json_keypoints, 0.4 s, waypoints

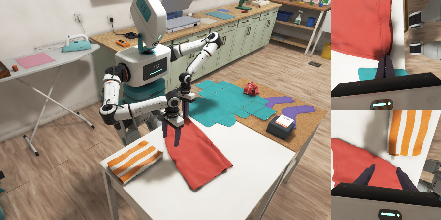R 475 -207 250, 1 0 -100, -100 9 -1, 80. L 345 82 184, 18 -8 -98, -98 -1 -18, 3. Base. Camera 1058 -896 1099, -55 60 -59, 72 69 3
{"right": {"points": [473.9, -207.7, 370.3, 524.4, -211.9, 250.6, 424.6, -202.8, 250.1]}, "left": {"points": [323.1, 91.6, 301.1, 333.6, 81.8, 181.5, 356.4, 81.9, 185.7]}, "base": [0.0, 0.0, 0.000]}

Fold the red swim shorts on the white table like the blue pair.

{"right": {"points": [474.1, -207.8, 369.7, 524.4, -211.9, 249.8, 424.6, -202.6, 249.5]}, "left": {"points": [324.1, 91.7, 301.3, 335.9, 81.9, 181.9, 355.6, 82.0, 185.5]}}
